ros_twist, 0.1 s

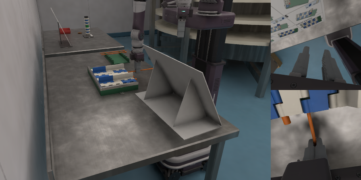R 375 -20 38, 0 0 -100, 0 -100 0, 5. L 269 258 311, -1 -1 -100, -49 -87 1, 30. Base. Camera 857 1133 520, -34 -83 -44, -93 38 0

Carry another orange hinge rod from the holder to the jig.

right_twist: {linear: {x: 0.057, y: -0.001, z: 0.001}, angular: {x: 0.00, y: 0.00, z: 0.00}}
right_gripper: {position: 0.000}
left_twist: {linear: {x: 0.000, y: 0.000, z: 0.000}, angular: {x: 0.00, y: 0.00, z: 0.00}}
left_gripper: {position: 0.030}
cmd_vel: {linear: {x: 0.000, y: 0.000}, angular: {z: 0.00}}
